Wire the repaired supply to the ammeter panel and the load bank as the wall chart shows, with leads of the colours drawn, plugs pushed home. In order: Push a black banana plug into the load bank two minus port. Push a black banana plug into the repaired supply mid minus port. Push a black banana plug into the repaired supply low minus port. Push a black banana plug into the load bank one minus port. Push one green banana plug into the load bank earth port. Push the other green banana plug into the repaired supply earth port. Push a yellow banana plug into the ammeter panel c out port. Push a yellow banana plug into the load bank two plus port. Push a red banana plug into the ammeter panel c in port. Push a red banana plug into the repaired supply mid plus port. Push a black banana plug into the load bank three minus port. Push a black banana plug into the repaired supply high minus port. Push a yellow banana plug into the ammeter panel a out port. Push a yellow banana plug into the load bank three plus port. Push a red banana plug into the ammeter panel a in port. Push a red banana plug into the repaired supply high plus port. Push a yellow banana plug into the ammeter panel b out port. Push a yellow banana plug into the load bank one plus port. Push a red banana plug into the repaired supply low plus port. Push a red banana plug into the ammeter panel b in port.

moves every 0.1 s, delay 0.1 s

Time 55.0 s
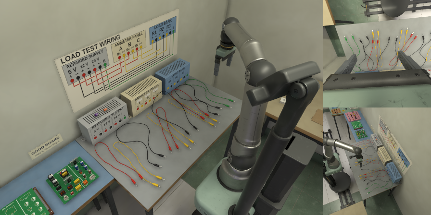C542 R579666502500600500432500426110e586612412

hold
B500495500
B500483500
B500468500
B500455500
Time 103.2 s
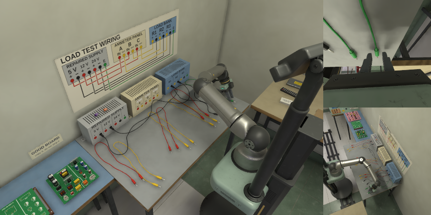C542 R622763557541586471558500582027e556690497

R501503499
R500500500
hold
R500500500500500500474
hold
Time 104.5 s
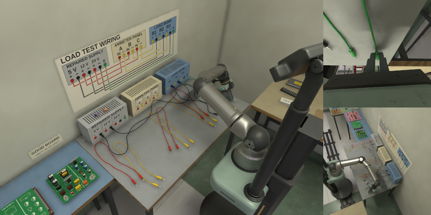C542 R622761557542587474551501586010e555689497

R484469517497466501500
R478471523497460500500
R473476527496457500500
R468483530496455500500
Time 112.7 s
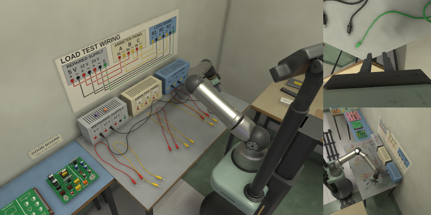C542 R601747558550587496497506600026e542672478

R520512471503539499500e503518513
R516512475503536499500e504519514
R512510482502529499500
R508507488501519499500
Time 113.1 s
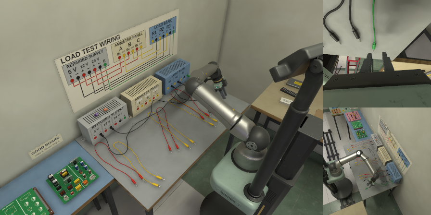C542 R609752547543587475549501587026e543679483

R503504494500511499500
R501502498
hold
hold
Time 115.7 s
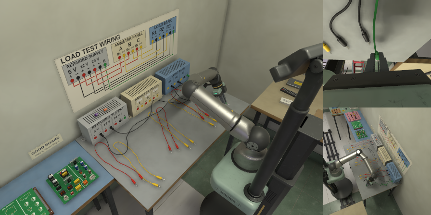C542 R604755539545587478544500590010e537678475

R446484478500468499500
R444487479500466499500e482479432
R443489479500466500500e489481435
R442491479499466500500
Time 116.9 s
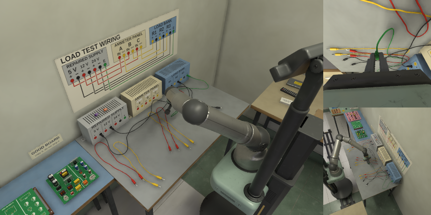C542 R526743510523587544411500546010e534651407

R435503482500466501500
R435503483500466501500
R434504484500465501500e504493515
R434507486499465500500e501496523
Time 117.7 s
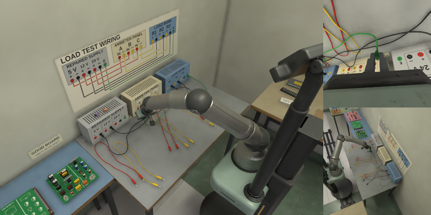C542 R464748495471586541419501441010e535647422

R463515506499485501500
R477512508500492501500
R488509507500497500500
R496506504
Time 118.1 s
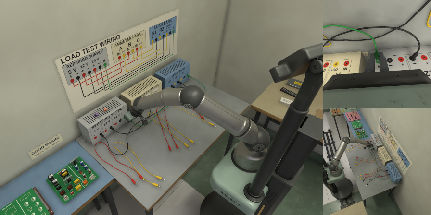C542 R450753496463586534432500427010e532653431

hold
hold
hold
hold
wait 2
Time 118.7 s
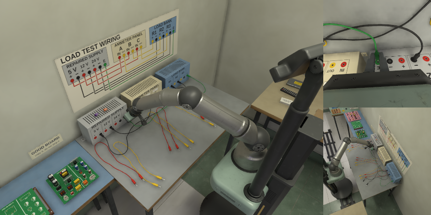C542 R449755497463587534432500426010e531654432

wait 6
R498500502
R496500503500500501500
R495500504
R495499504
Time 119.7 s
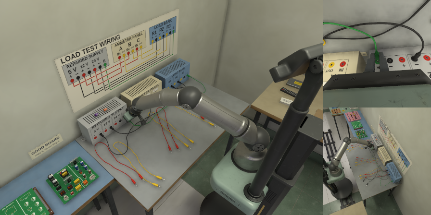C542 R448755498463586534432500426010e531655433

hold
R499500501
hold
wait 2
R496500503
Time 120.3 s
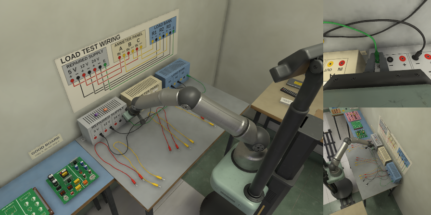C542 R447755499463586534432500426010e530656433

R493500506
R492500508
R492500507
R492500507
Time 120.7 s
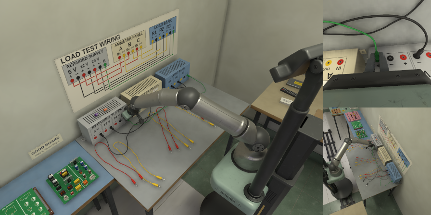C542 R446755501463587534432500426010e529658435

R492500507
R496500503
R497500502
hold
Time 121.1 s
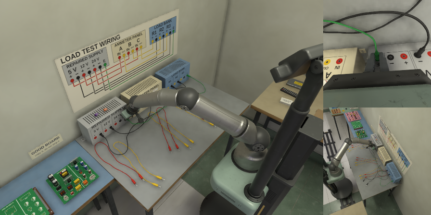C542 R445755501464587534432500426011e529659435

R498500502
hold
hold
R500500500500500500500
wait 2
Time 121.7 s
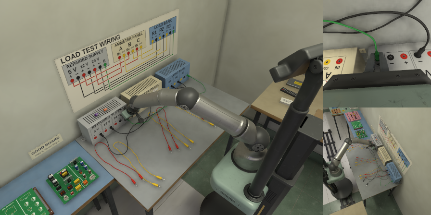C542 R445755501463587534432500426011e529658435

hold
R500500500500500500515
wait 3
R501499500
R503495498
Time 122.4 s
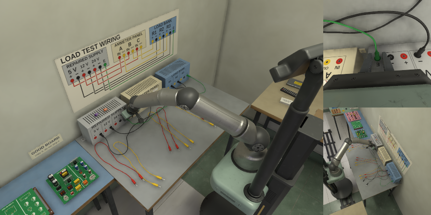C542 R445755501463587534432500426026e529658435

R508490496501500501500
R516484495501501501500
R528481495500505500500
R541481497500512499500
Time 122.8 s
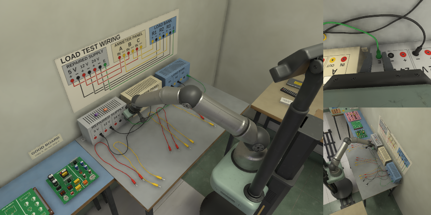C542 R449751500463586535432500427026e532653433

R550484498500521499500
R556488500500530500500
R560491502500537500500
R562493503500542499500
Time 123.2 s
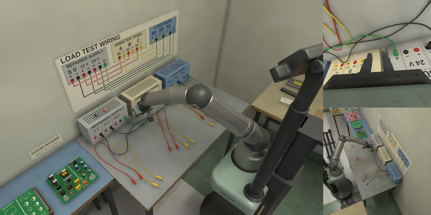C542 R473743500478586545410499457026e538644414

R561496503500544499500
R561498503500543499500
R562499503500543499500
R562501502500544499500e486524487
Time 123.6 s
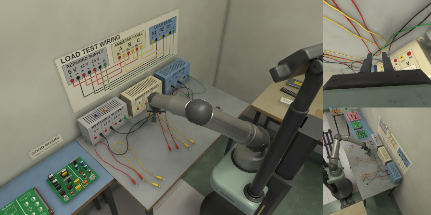C542 R500741501510587549402500520026e535651402

R561503501500544499500
R561504501500543499500
R561504501500543499500
R560506500500543499500
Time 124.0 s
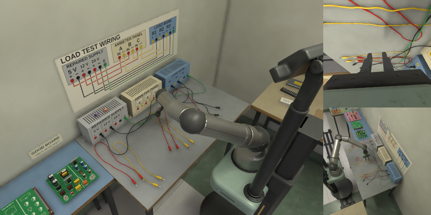C542 R524742502535587536429500570026e530658402

R558507499500543500500
R557508499500543500500
R555510499500542499500e489517539
R552512499500542499500e492517544
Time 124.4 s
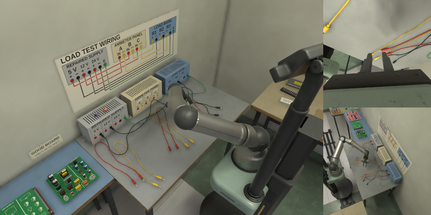C542 R550745502549587507487500599026e525664413

R547512498500541500500e496514547
R539511498500536500500e499512544
R528510498500529500500e502509537
R518508498500520500500e502507525
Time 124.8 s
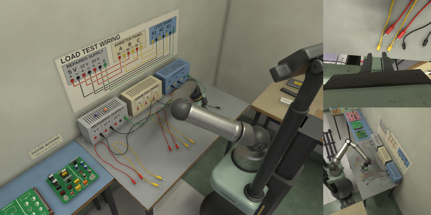C542 R572751502543586474552500586026e523671437

R510504499500511500500e501506514
R504502500e501502506
R501501500500501500500
R500500500
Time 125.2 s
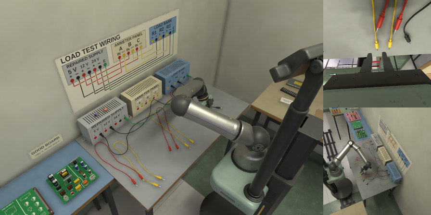C542 R576753502539587468564500577026e523672440

hold
R500502500
R502507498
R504515497
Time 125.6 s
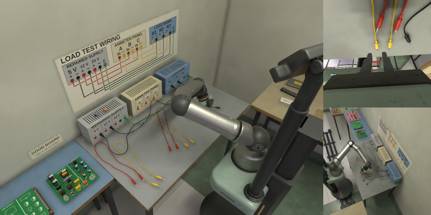C542 R576754501538587468564500577026e523672441

R505524496
R506526495
R505520495
R503513497
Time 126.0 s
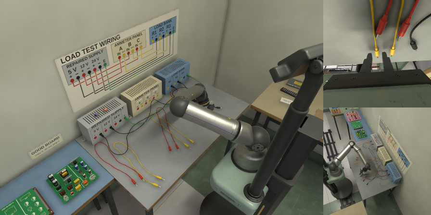C542 R579764499539586468564500577026e522677443

R501506499
hold
hold
R500500500500500500475
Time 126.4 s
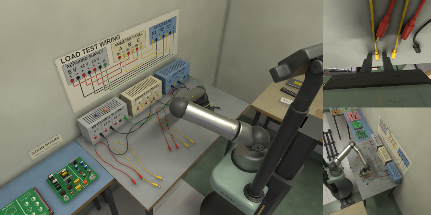C542 R579766499539587468564500577026e522678443

hold
hold
hold
R499498500
R499495501
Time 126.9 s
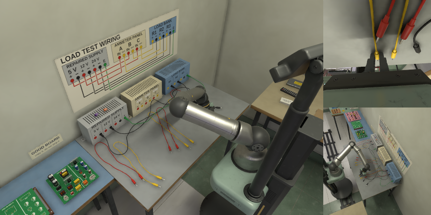C542 R579766499539586468564500577011e522678443

R499490501500497500500
R498483503500491500500e500492488
R493476506500483500500e500488480
R486472512500474500500e501483473
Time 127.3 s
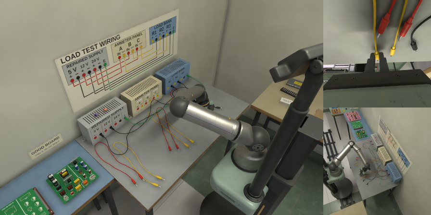C542 R578760500541587472556500583011e522674438

R479471517500466500500e503480469
R473475521500461500500e504481469
R469480524500459499500
R465484526500459499500
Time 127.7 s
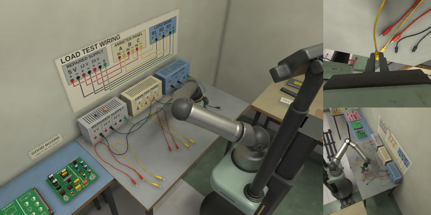C542 R570749507549587493514500599011e523667428

R463488527500458500500
R462492527500458501500
R462495527501459501500
R460498527501459500500
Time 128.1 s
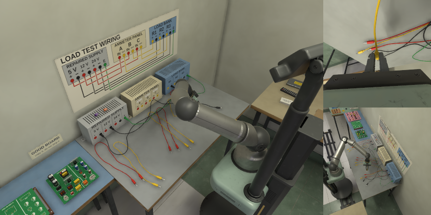C542 R553743518544587524451501587010e528658420

R460500527500458500500
R460502527500458501500
R460504526500458501500
R460506526500458501500
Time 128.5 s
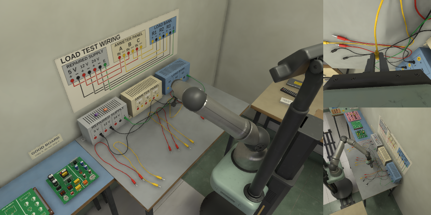C542 R535743530521587545409501541010e535648425

R460508525500459501500
R461509524500459501500e535484556
R462510523499459501500e536492560
R466512522499462501500
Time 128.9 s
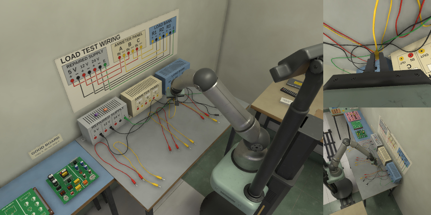C542 R515747542486587548405501470010e551639452

R470512520500466501500
R475512517500473501500
R481512513499481501500
R488510509499490501500
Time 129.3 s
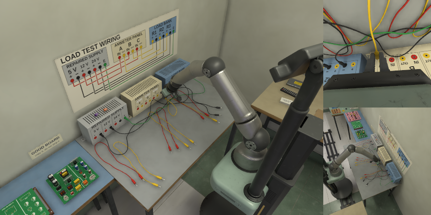C542 R502752550466587537428502430010e562643473

R495507506499497501500
R498504502
hold
hold
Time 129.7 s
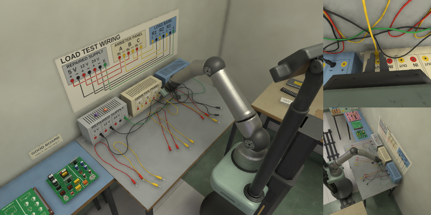C542 R499755552463587534433500426011e562646476

hold
hold
R497500503
R494500506
R494500506
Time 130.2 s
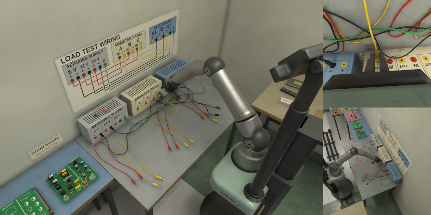C542 R499755552463587534432500426010e562646476

R495500505501500501500
R496500503
hold
hold
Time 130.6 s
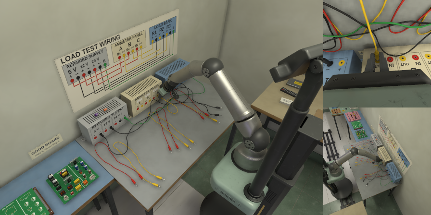C542 R497755554463586534432500426011e561648477

R497500503
R494500506
R492500508
R492500508
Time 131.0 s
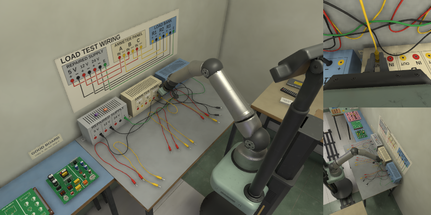C542 R496755555463587534432500426011e559649477

R491500509
R492500508
R496500504
R498500502
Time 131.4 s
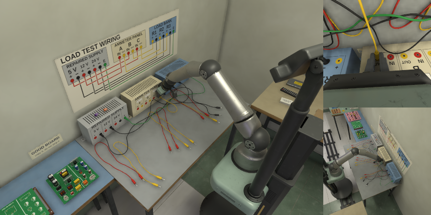C542 R494755556464587533432500426011e558650478

hold
hold
R500500500500500500500
hold
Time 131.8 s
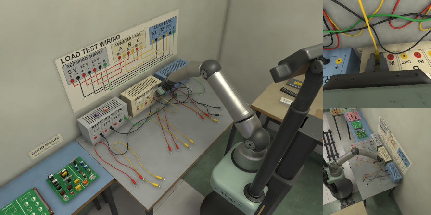C542 R494755556463587534432500426011e558650478

hold
hold
R500500500500500500516
hold
hold
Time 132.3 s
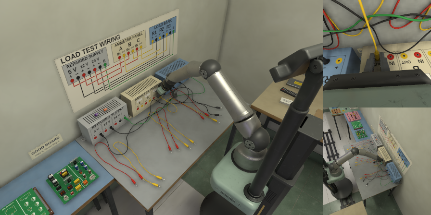C542 R494755556463587534432500426026e558650478

R501498499
R503494498
R508489495500501501500
R513485491500502501500
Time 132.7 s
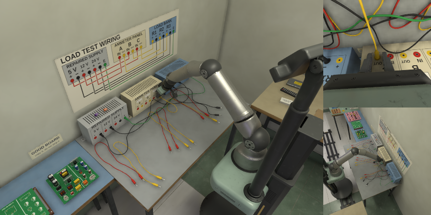C542 R495753556463587534432500426027e560647476

R521482488500508500500
R528482485500516500500
R533485483500526499500
R538489483500535499500
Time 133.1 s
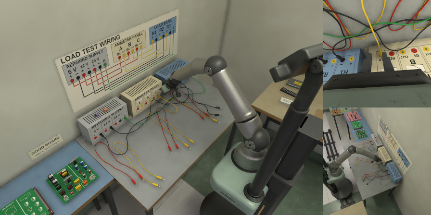C542 R506746550469586540420499440027e559638463

R540491482500539499500
R543492482500542499500
R543495482500543500500
R542497481500543499500
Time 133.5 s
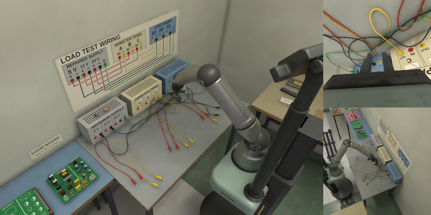C542 R524742542498587550400500496027e544640439

R543499480500544499500
R542500479501544499500e466537472
R543502479500543499500e471537483
R541504478500543499500e477533494
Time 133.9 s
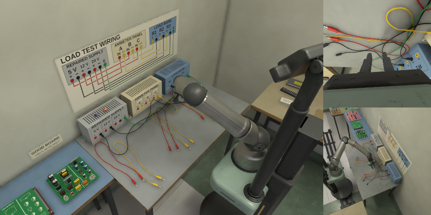C542 R541742535525587543414499551027e533650429

R541506477500543499500e482530503
R540507477500543499500
R540508477499543499500
R539509477499543499500
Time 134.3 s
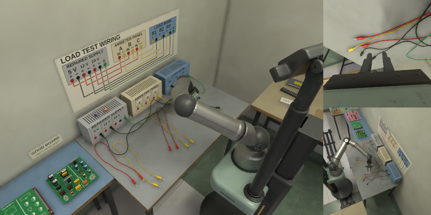C542 R562744524548587515471499596027e525665431

R537511477500543500500
R534513478500542500500
R527513481499538500500e500517529
R521512485499534500500
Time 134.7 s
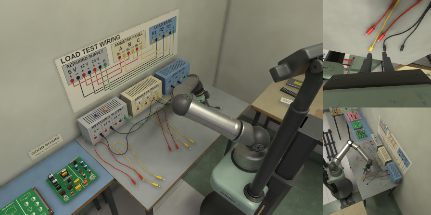C542 R578749514547587483535500594027e524673443

R514508489500525500500
R508505493500515500500
R503503496500507500500
hold
